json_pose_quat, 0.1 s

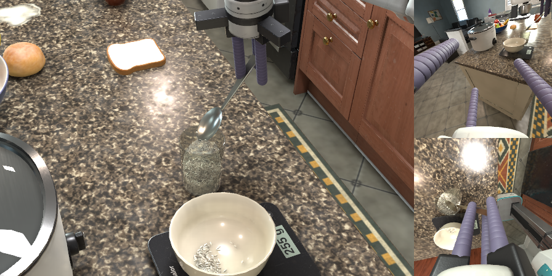R 531 -614 193, -16 -7 -98, -72 -67 17, 24. L 610 33 228, 57 -81 -12, -82 -57 0, 116. Camera 902 76 735, -29 -69 -66, -92 38 1
{"right": {"position": [0.531, -0.614, 0.193], "rotation": [0.068, 0.912, -0.399, -0.061], "gripper": 0.024}, "left": {"position": [0.610, 0.033, 0.228], "rotation": [0.306, 0.664, -0.347, 0.587], "gripper": 0.116}}

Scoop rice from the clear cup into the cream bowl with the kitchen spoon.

{"right": {"position": [0.550, -0.611, 0.196], "rotation": [0.129, 0.900, -0.393, -0.138], "gripper": 0.000}, "left": {"position": [0.609, 0.032, 0.229], "rotation": [0.306, 0.664, -0.347, 0.588]}}
